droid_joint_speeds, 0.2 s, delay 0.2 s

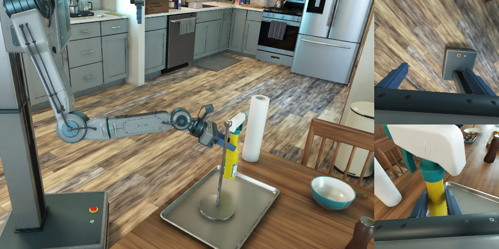R joints 17 19 82 5 -35 15, 746 -435 170, 88 -18 -43, -20 -98 -1, 32. L joints -17 144 122 132 -49 24, 451 378 470, 0 0 -100, 0 -100 0, 110. Torso joints 852. Camera 379 -1378 728, 18 88 -44, 98 -17 6

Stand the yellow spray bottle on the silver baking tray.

[-0.01, -0.03, -0.13, -0.02, 0.14, 0.00, 0.77, 0.00, 0.00, 0.00, 0.00, 0.00, 0.00, 0.00, 0.000]
